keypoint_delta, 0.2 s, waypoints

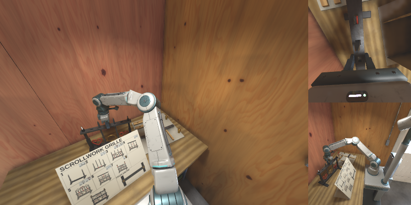R -346 559 561, -1 100 0, 37 1 -93, 31. Base. Camera 789, 0 54 84, 100 0 0

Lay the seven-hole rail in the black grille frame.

R501526499503500491496500510 B500500500
